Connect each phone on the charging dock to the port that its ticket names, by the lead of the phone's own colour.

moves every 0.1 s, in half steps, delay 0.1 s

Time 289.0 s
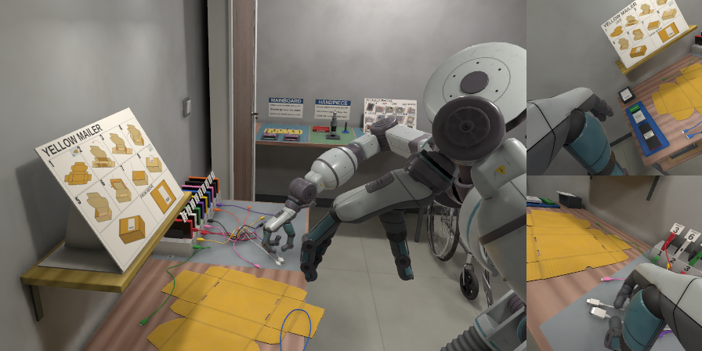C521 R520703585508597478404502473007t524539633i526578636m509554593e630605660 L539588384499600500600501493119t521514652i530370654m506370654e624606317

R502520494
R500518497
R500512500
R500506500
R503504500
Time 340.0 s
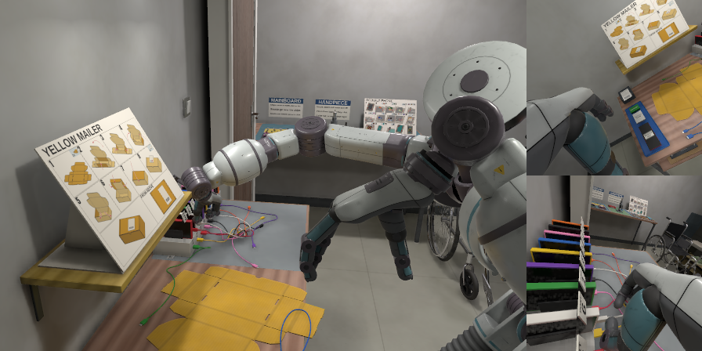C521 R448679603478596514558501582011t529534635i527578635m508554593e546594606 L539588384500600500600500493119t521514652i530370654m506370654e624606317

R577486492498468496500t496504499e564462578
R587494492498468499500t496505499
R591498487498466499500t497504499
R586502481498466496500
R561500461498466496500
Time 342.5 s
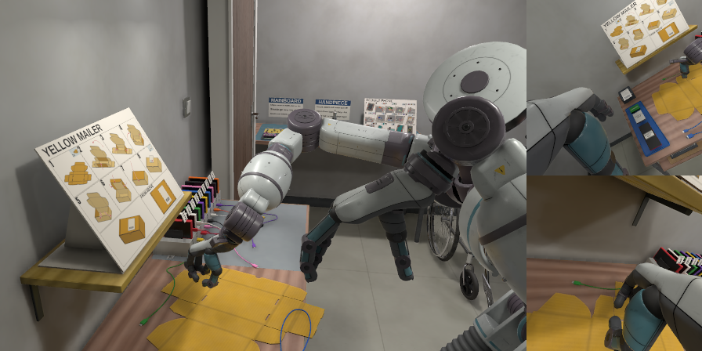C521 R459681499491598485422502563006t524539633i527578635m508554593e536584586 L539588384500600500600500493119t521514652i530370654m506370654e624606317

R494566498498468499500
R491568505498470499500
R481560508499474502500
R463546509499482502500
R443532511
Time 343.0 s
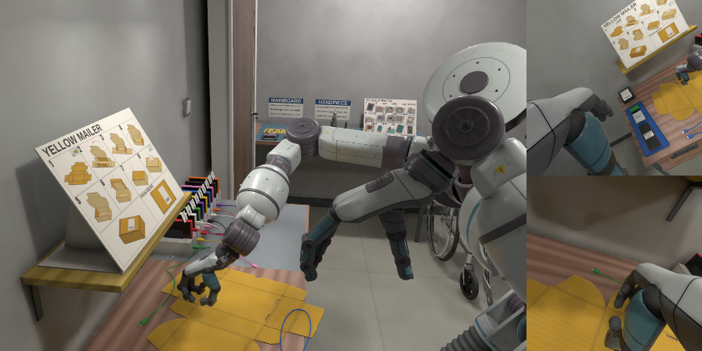C521 R456696498496599484409503541006t524539633i527578635m508554593e536592587 L539587384499600500600501493119t521514652i530370654m506370654e624606317

R427522512e490518474
R423520511500500500500e487518467
R419516513e487520465
R422518512499500502500e489528466
R425514512e488526463
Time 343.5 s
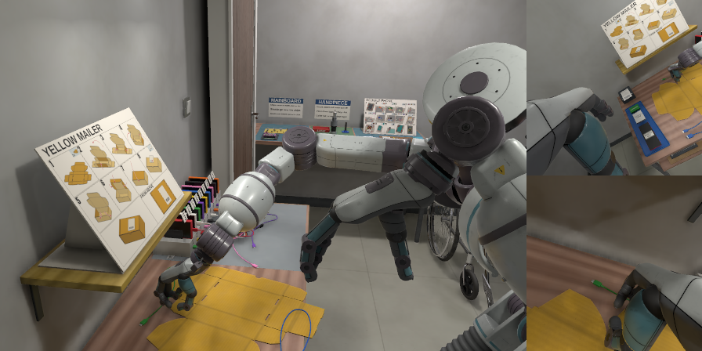C521 R437701500497599483408504538006t524539633i527578635m508554593e533598580 L539588384499600500600501493119t521514652i530370654m506370654e624606317

R430514511
R447512509
R465510506
R483504505
R495502503
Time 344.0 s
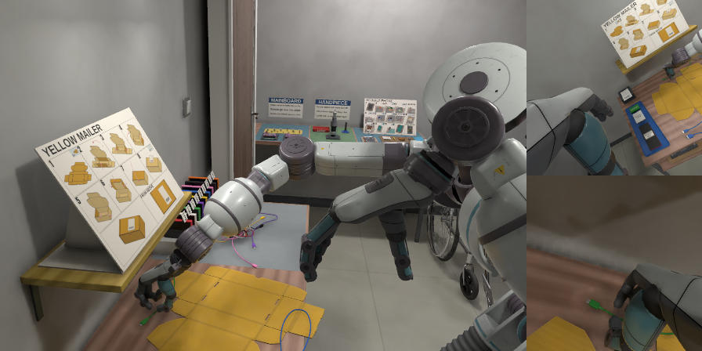C521 R423704502497598483408504538006t524539633i527578635m508554593e531604571 L539588384500600500600501493119t521514652i530370654m506370654e624606317

hold
hold
hold
R498502496501500498500
R493502492502500497500
R488504483504500495500
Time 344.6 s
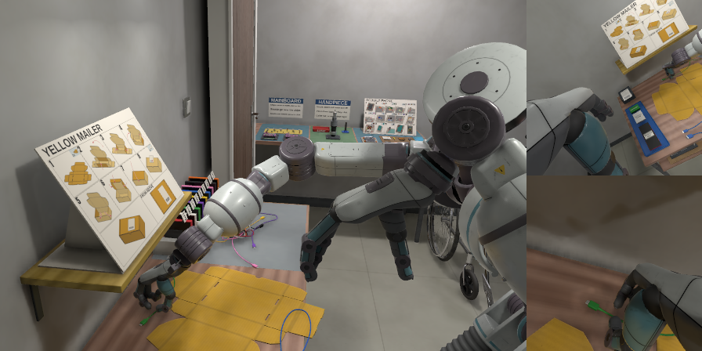C521 R423705502497598483408503538006t524539633i527578635m508554593e531605571 L539588384499600500600501492119t521514652i530370654m506370654e624606317

R483506479507502495500
R484508478
R486510482504500498500
R493514489
R498516493
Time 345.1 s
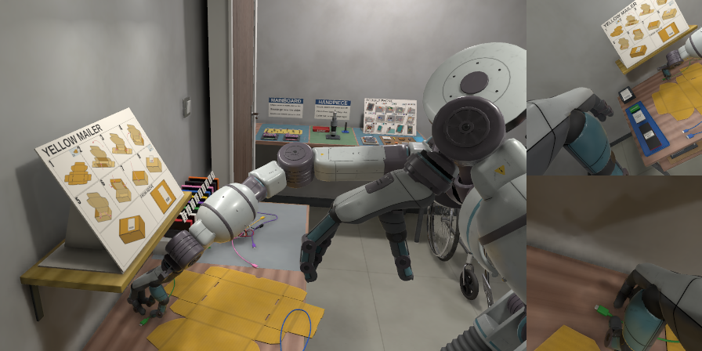C521 R420706497500599487408505539006t524539633i527578635m508554593e529607561 L539588384500600500600501493119t521514652i530370654m506370654e624606317

R498512499
R498508499
hold
Ri499500501
hold
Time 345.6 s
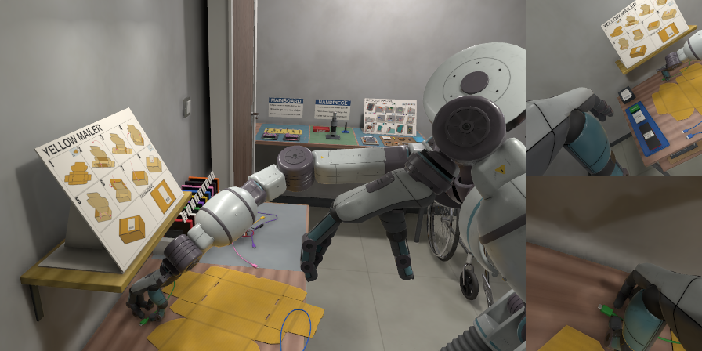C521 R419709496500599487408505539006t524540633i526577634m508554593e529609559 L539588384499600500600501493119t521514652i530370654m506370654e624606317

hold
R501508498t500503500i500498501
R501512498t500505500i500496501
R503514500
Rt500504500i500496501
Ri500496501
Rt500503500i500496501
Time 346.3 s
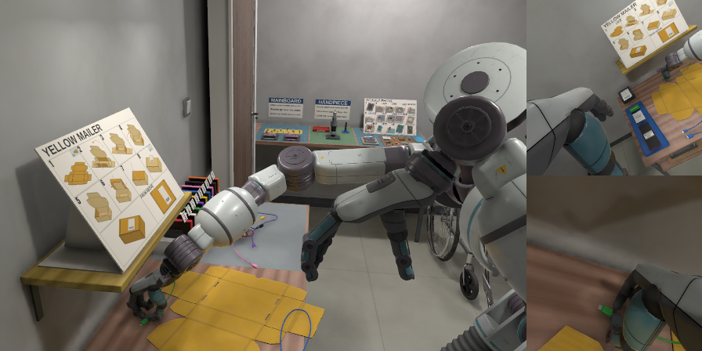C521 R419709497499599487408504539000t524544633i527573635m508554593e529609559 L539587384499600500600501493119t521514652i530370654m506370654e624606317

Rt500503500i500496501
Rt500503500i500496501
Rt500503500i500499501
Rt500504500i500501500
R501508498
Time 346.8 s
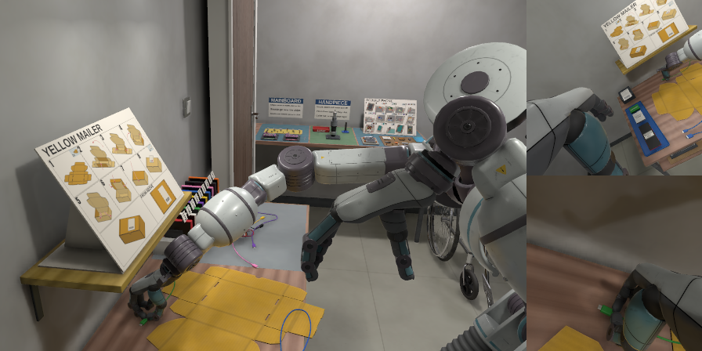C521 R419709497499599487408504539000t524547633i527569635m508554592e529609559 L539587384499600500600501493119t521514652i530370654m506370654e624606317

R501502498t500504500
R507494498t500504500i500501501
R514486498t500504500
R527480498t500504500
R538482497t501503498i501495498
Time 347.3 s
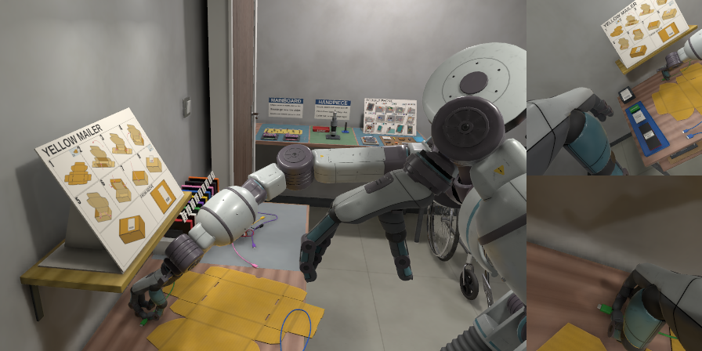C521 R420707496500599487408505539000t524552633i527571636m508554593e529608561 L538588384500600500600500493119t521514652i530370654m506370654e624606317

R536486496t503512492i503485492m501500497
R526492495t504520486i504478486m501499496
R514498495t504522484i503477484m500500496
R504500498i502479486m500500496
Rt505519487i503481487m500500496
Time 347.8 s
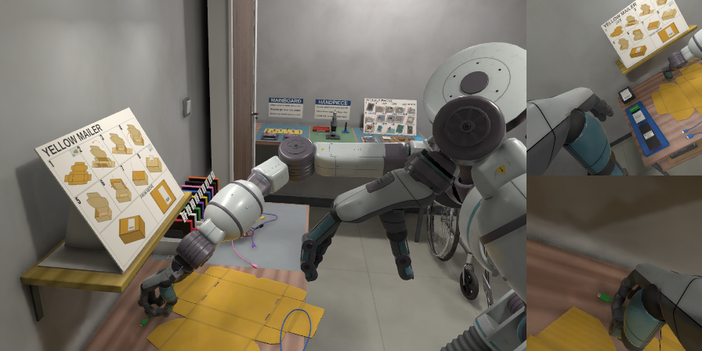C521 R428704495500599487408505539000t523555632i529567634m509554589e530603566 L539587384499600500600501493119t521514652i530370654m506370654e624606317

Rt504515490i503485490m500500496
Rt504512492i503487492m500500497
R496500502t503505495i503493495m500500501
R489500507t502492499i501505499m500501504
R476500514499498502500t500483502i499513502m500501506
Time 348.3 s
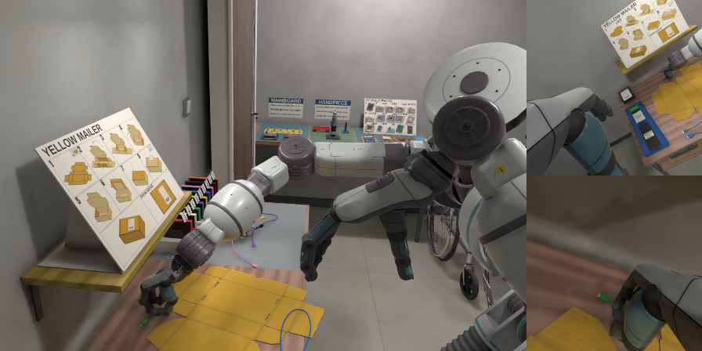C521 R428704495500599487408505539000t523554631i528567634m509554584e530603566 L539587384499600500600501493119t521514652i530370654m506370654e624606317

R467500520500498503500t500483503i498513503m500500507
R471502518t499489502
R479502511500498500500t500497500i499502500
R488502506i499499500
Rt500501500
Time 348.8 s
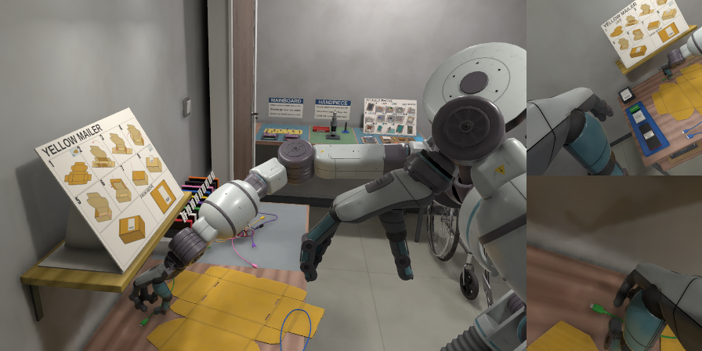C521 R421704499500599487407505538011t523536633i527580636m509554593e529605565 L539588384499600500600501493119t521514652i530370654m506370654e624606317

R500500500500500503500t500501501i500498500
hold
Rt500501500
hold
Rt501501500
R498502496501500498500t501501500i500499500
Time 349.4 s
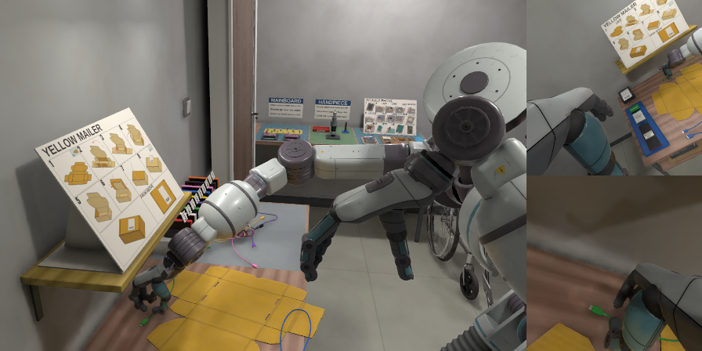C521 R421704500499599487407504537008t524538633i527578636m509554593e529606565 L539588384499600500600501493119t521514652i530370654m506370654e624606317

R496504492504500498500
R495508483506502499500t500501500
R494512482506502499500
R494516485
R496516492
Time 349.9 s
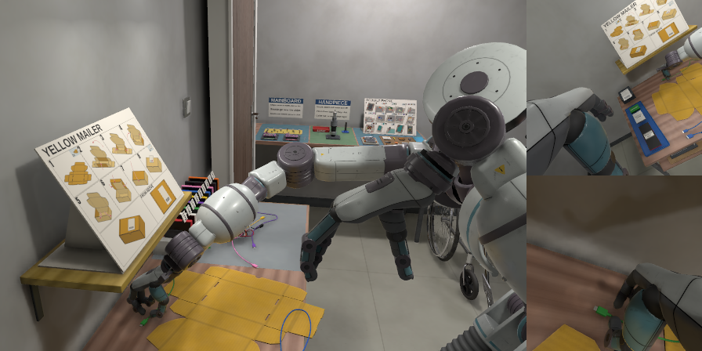C521 R420706497500600490408503538007t524539633i527577636m509554593e529607560 L539588384499600500600501493119t521514652i530370654m506370654e624606317

R498514496
R500510497
hold
hold
hold
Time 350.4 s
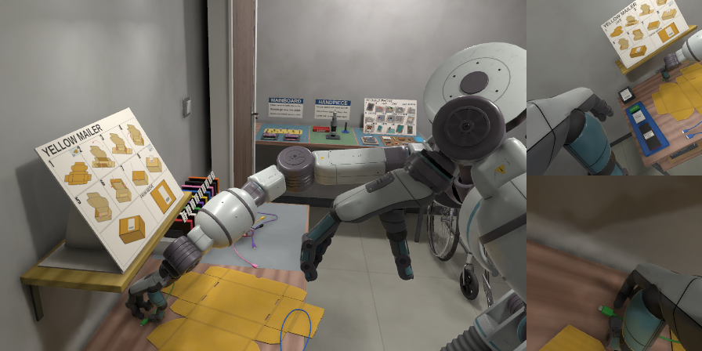C521 R419708496499600491408503538006t524539633i527577635m509554593e529609557 L539587384499600500600501492119t521514652i530370654m506370654e624606317

hold
R503504500500500503500i499500500
R504506498502500504500
R504508498
R501510498502500501500
hold
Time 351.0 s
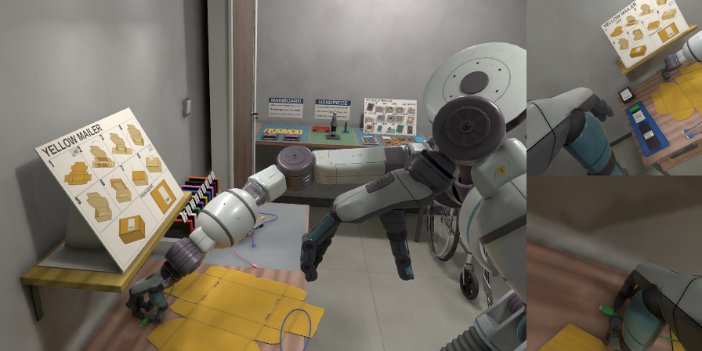C521 R419709496497600491408501538006t524540633i526577635m509554593e529609558 L539588384499600500600501493119t521514652i530370654m506370654e624606317

hold
Rt500502501i500497501
Rt500504501i500496501
Ri500496500
Rt500503500i501495500
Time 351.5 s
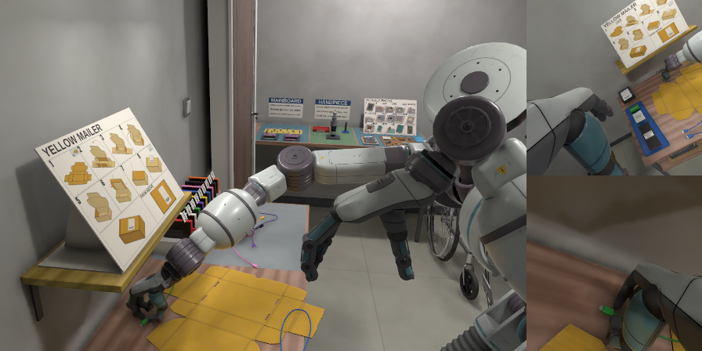C521 R419709496496600492408500538002t524542633i527574635m509554593e528609557 L539587384499600500600501493119t521514652i530370654m506370654e624606317

Rt500503500
R502510501i500496500
Rt500498500i499501500
Rt501507496i501493496m500500498
Rt502516491i503485491m500500496
